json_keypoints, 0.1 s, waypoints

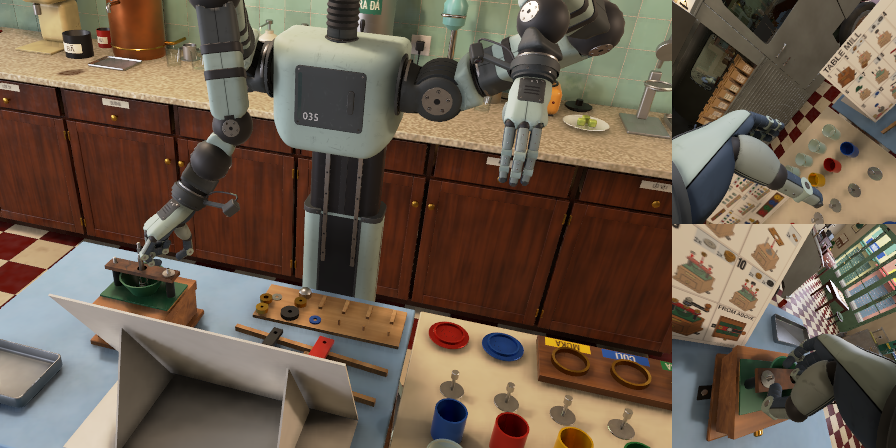R 463 -195 166, -1 0 -100, 74 -67 -1, 15, tips 14 20 90, 14 58 92, 6 37 62, -8 34 55. L 439 344 444, 0 0 -100, -100 0 0, 81, tips 13 10 103, 18 -89 104, 3 -89 105, -11 -90 102. Base. Camera 1241 282 776, -84 -19 -51, -25 97 6
{"right": {"points": [464.0, -194.8, 286.4, 449.8, -182.7, 166.6, 475.9, -206.3, 166.3], "thumb": [13.7, 19.9, 90.3], "index": [14.2, 58.5, 91.8], "middle": [5.6, 36.9, 62.0], "ring": [-8.3, 33.9, 55.5]}, "left": {"points": [438.9, 344.1, 564.4, 388.4, 344.0, 444.5, 489.0, 344.0, 444.3], "thumb": [12.6, 10.3, 103.3], "index": [17.7, -89.0, 104.3], "middle": [3.4, -89.5, 105.3], "ring": [-10.6, -90.1, 102.1]}, "base": [0.0, 0.0, 0.000]}

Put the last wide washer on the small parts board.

{"right": {"points": [467.5, -196.3, 271.6, 453.3, -184.9, 151.7, 478.7, -208.9, 151.5], "thumb": [13.6, 19.9, 90.3], "index": [14.0, 58.5, 91.0], "middle": [5.6, 36.7, 61.5], "ring": [-8.3, 33.8, 54.6]}, "left": {"points": [437.6, 344.4, 565.1, 387.2, 344.4, 445.1, 487.8, 344.4, 445.1]}, "base": [-0.6, -0.6, 0.000]}
